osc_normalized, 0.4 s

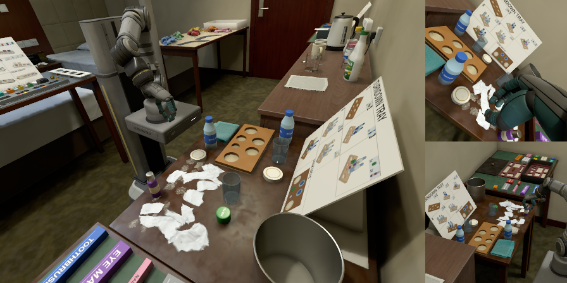R 349 -203 172, 0 0 -100, 100 0 0, 13, tips 13 29 102, 18 52 103, 4 58 104. Base. Camera 815 -594 481, -49 65 -58, 83 56 -7

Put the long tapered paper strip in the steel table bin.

[0.000, 0.000, 0.000, 0.000, 0.000, 0.000, 0.30, 0.001, -0.021, -0.001, 0.000, 0.020, -0.001, 0.000, 0.006, 0.003, 0.000, 0.000, 0.000]
